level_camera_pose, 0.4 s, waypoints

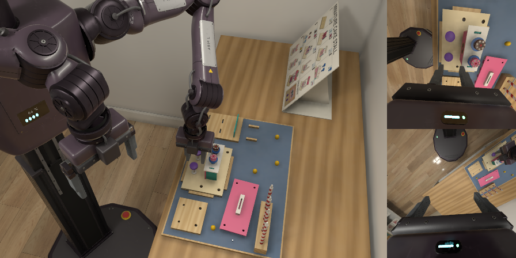R -176 594 402, 0 100 0, 70 0 72, 110. L -14 988 716, 0 100 0, 97 0 -24, 38. Base. Camera 1114, -2 76 65, 100 2 0
R456649351500600500570500572110 L497747429500600500597500476038 B500500500

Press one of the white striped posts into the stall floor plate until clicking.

R456649350500600500570500572110 L512737415500600500597500476035
